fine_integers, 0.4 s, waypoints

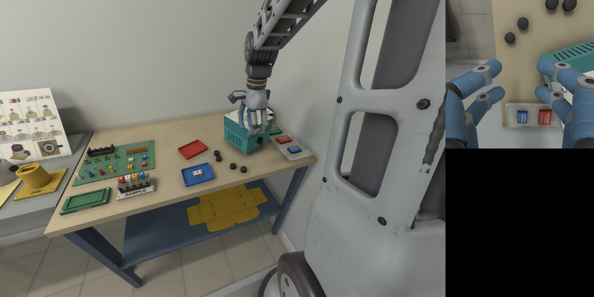R 766 -100 188, 0 0 -100, 100 3 0, 40, tips 19 -28 147, 18 28 147, -18 27 146, -18 -28 146. Base. Head -19 39. Camera 321 162 502, 74 -26 -63, -33 -94 0
76611,-9988,18806,-21807,-22582,-44,3955,1883,-2779,14652,1842,2776,14657,-1842,2672,14635,-1842,-2757,14635,0,0,0,-3342,6768

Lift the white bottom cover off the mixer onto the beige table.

85178,-13937,19203,-10216,-29728,-52,3939,1887,-2784,14650,1842,2796,14655,-1842,2772,14635,-1842,-2725,14593,-7,-40,2,-3411,6751
